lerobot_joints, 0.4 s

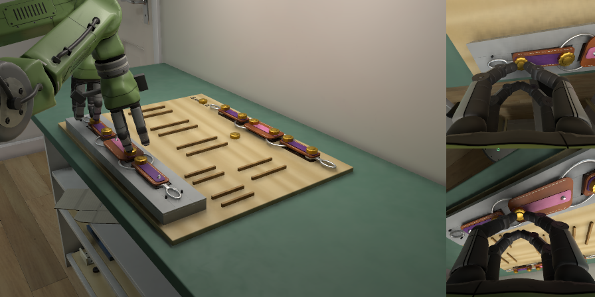R joints -40 -34 38 101 126 124 107, 326 -46 71, 20 -7 -98, 38 93 1, 9, tips 18 -13 145, 18 12 146, -18 4 145, -18 -5 145. L joints -10 -45 55 92 126 140 -144, 296 162 70, -12 2 -99, -17 -99 0, 9, tips 21 12 145, 18 -13 146, -18 -5 145, -18 4 145. Torso joints 786. Base. Camera -7 -791 442, 54 72 -43, 81 -59 2
{"right_j1.pos": -40.4, "right_j2.pos": -33.6, "right_j3.pos": 38.5, "right_j4.pos": 101.1, "right_j5.pos": 126.0, "right_j6.pos": 124.3, "right_j7.pos": 106.6, "right_grip.pos": 7, "right_thumb_x.pos": 17.5, "right_thumb_y.pos": -12.6, "right_thumb_z.pos": 145.1, "right_index_x.pos": 18.4, "right_index_y.pos": 12.4, "right_index_z.pos": 145.6, "right_middle_x.pos": -18.4, "right_middle_y.pos": 4.5, "right_middle_z.pos": 144.8, "right_ring_x.pos": -18.4, "right_ring_y.pos": -4.5, "right_ring_z.pos": 144.8, "left_j1.pos": -9.6, "left_j2.pos": -44.8, "left_j3.pos": 54.5, "left_j4.pos": 91.9, "left_j5.pos": 126.0, "left_j6.pos": 139.7, "left_j7.pos": -143.8, "left_grip.pos": 7, "left_thumb_x.pos": 21.3, "left_thumb_y.pos": 11.7, "left_thumb_z.pos": 144.8, "left_index_x.pos": 18.4, "left_index_y.pos": -13.3, "left_index_z.pos": 146.1, "left_middle_x.pos": -18.4, "left_middle_y.pos": -4.5, "left_middle_z.pos": 144.8, "left_ring_x.pos": -18.4, "left_ring_y.pos": 4.5, "left_ring_z.pos": 144.6, "t1.pos": 785.7, "forward.pos": 0.0, "left.pos": 0.0, "turn_left.pos": 0.0}

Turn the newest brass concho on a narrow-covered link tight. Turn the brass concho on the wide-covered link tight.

{"right_j1.pos": -40.3, "right_j2.pos": -33.5, "right_j3.pos": 38.5, "right_j4.pos": 101.1, "right_j5.pos": 125.9, "right_j6.pos": 124.4, "right_j7.pos": 106.8, "right_grip.pos": 0, "right_thumb_x.pos": 18.4, "right_thumb_y.pos": 17.4, "right_thumb_z.pos": 126.2, "right_index_x.pos": 18.4, "right_index_y.pos": -30.6, "right_index_z.pos": 113.5, "right_middle_x.pos": -18.4, "right_middle_y.pos": -36.5, "right_middle_z.pos": 110.9, "right_ring_x.pos": -18.4, "right_ring_y.pos": 36.4, "right_ring_z.pos": 110.9, "left_j1.pos": -9.6, "left_j2.pos": -44.8, "left_j3.pos": 54.6, "left_j4.pos": 91.9, "left_j5.pos": 126.0, "left_j6.pos": 139.7, "left_j7.pos": -143.9, "left_grip.pos": 0, "left_thumb_x.pos": 18.7, "left_thumb_y.pos": -18.6, "left_thumb_z.pos": 125.3, "left_index_x.pos": 18.4, "left_index_y.pos": 30.9, "left_index_z.pos": 113.0, "left_middle_x.pos": -18.4, "left_middle_y.pos": 36.5, "left_middle_z.pos": 110.8, "left_ring_x.pos": -18.4, "left_ring_y.pos": -36.5, "left_ring_z.pos": 110.7, "t1.pos": 785.4, "forward.pos": 0.1, "left.pos": 0.0, "turn_left.pos": 0.0}
